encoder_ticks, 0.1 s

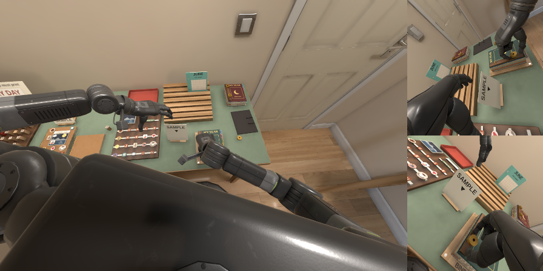R joints 28 11 -77 115 3 -85 51, 280 99 79, 0 1 -100, 85 53 0, 21, tips 15 22 124, 15 73 125, 6 43 74, -10 40 66, -22 39 59. L joints 95 94 -121 128 79 -34 -10, 306 315 163, 0 0 -100, -73 68 0, 96, tips 15 23 117, 21 -117 118, 4 -118 119, -13 -118 115, -28 -115 94. Torso joints 396. Base. Head 17 62. Camera 51 21 669, 45 14 -88, 29 -96 0
2372,2168,1177,3353,2082,1082,2623,21,15,22,124,15,73,125,6,43,74,-10,40,66,-22,39,59,3127,3119,676,3508,2948,1665,1938,96,15,23,117,21,-117,118,4,-118,119,-13,-118,115,-28,-115,94,396,0,0,2048,2240,2752

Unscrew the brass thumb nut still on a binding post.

2357,2145,1177,3344,2039,1036,2665,12,15,26,124,15,63,125,6,43,75,-10,40,65,-21,39,59,3127,3118,676,3509,2945,1665,1941,96,15,23,117,21,-117,117,4,-118,118,-13,-118,115,-28,-115,94,396,0,0,2048,2240,2752
